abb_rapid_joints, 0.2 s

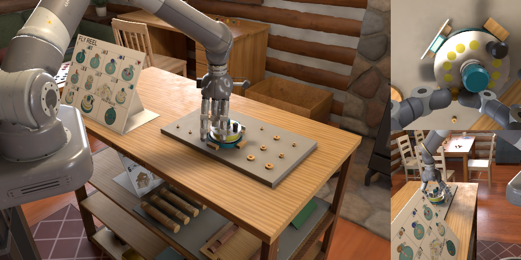R joints -60 55 -57 102 38 66 83, 582 181 74, 0 0 -100, -53 -85 0, 6, tips 0 -17 157, 30 95 176, 0 12 160, -30 96 176. Torso joints 811. Base. Camera 159 -704 629, 31 80 -51, 93 -38 -2
MoveAbsJ [-60.4,54.9,-57.5,102.1,37.7,66.4,83.1], vmax, fine, tool0;
g_MoveTo 6.3;
Set_thumb [0.0,-17.2,157.4];
Set_index [30.3,95.3,176.2];
Set_middle [0.0,12.4,159.9];
Set_ring [-30.3,95.9,175.5];
Set_torso [811.4];
Set_base [0.0,0.0,0.0];

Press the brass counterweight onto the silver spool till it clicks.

MoveAbsJ [-60.4,54.8,-57.4,102.1,37.8,66.3,83.0], vmax, fine, tool0;
g_MoveTo 10.5;
Set_thumb [0.0,-20.4,157.6];
Set_index [30.3,96.6,175.9];
Set_middle [0.0,15.1,160.2];
Set_ring [-30.3,98.1,175.1];
